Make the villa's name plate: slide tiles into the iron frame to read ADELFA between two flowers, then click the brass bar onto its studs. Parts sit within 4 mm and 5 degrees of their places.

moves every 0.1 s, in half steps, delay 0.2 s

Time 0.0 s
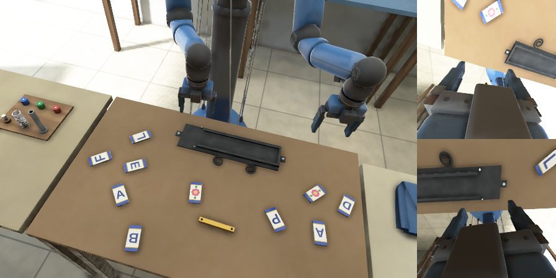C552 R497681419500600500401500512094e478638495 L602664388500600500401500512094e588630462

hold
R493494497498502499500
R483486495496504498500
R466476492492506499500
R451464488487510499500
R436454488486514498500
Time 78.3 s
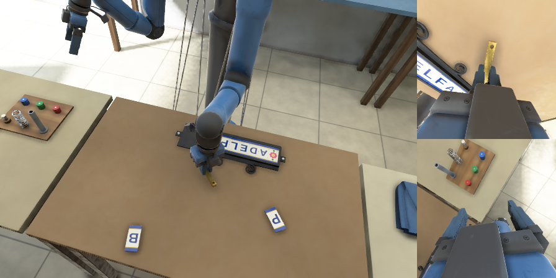C552 R378659475461588473457508590094e448664523 L505700374500600499409500458013e533664446

L484500610502558501500
L484500600500552500500
L486504579500542500500
L490508554502530501500
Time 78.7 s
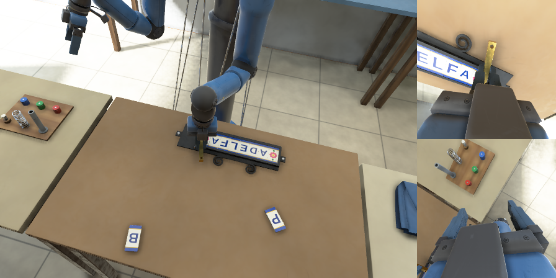C552 R378659475461588473457508590094e448664523 L501700402500600500400500507013e544664468

L495510526502516501500
L497512507
hold
hold
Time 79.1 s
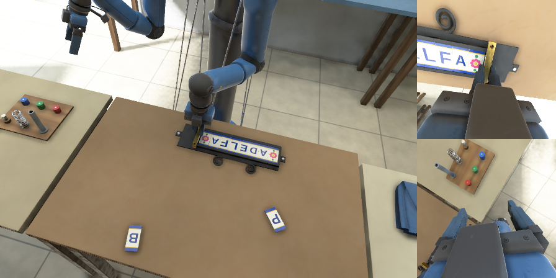C552 R378659475461588473457508590094e448664523 L499702412500600500403500526013e548663472

hold
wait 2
L502500505
L504502510
L503502508500498500500
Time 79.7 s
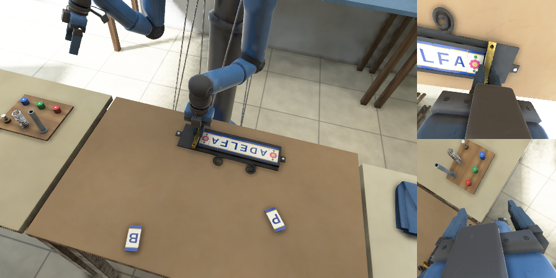C552 R378659475461588473457508590094e448664523 L499703412500600500403500526013e549663472

L501504503
L499506502
L499508502
L500508500
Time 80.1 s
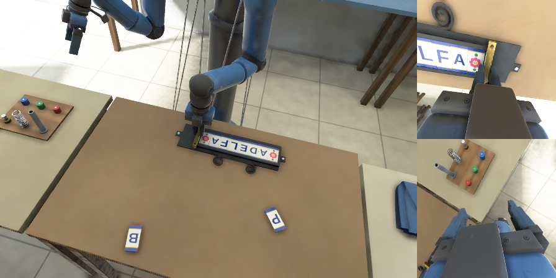C552 R378659475461588473457508590094e448664523 L499704413500600500403500525013e549663473

L500508500
L502508501
L502506501
L500502500
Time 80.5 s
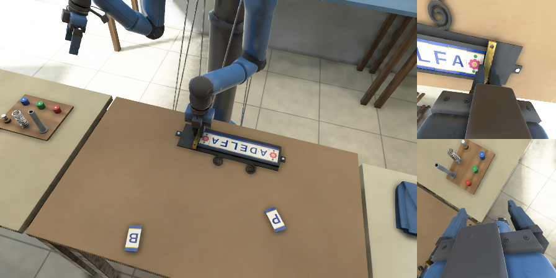C552 R378659475461588473457508590094e448664523 L499706413500600500403500525013e550663474

hold
hold
L500506500
L500510500
L500516500
